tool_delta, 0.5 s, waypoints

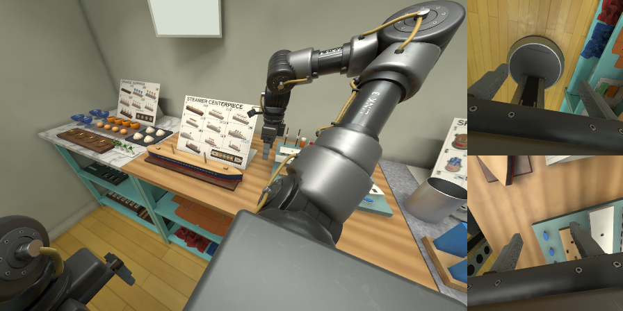R 133 336 504, -1 100 0, 38 0 93, 75. L -228 363 51, 0 100 0, 45 0 89, 110. Base. Head -63 35. Camera 490, 0 58 81, 100 0 0

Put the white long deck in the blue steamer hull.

R342609535499499494500 L500500500500500500500 B500500500
